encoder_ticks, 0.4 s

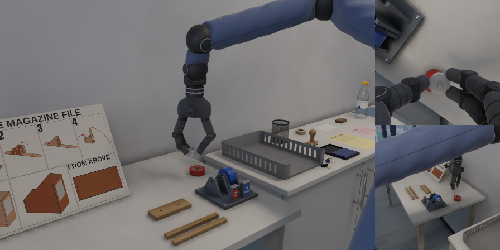R joints 114 23 -114 99 -70 18 132, 786 -51 107, 2 2 -100, 83 56 3, 23, tips 0 -23 176, 15 22 178, -15 23 177. Torso joints 547. Camera -73 678 513, 74 -61 -28, -64 -77 -1
3345,2305,747,3177,1247,2255,3546,23,0,-23,176,15,22,178,-15,23,177,547

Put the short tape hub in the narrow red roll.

3318,2324,726,3159,1261,2228,3509,9,0,-11,172,15,12,175,-15,14,174,547
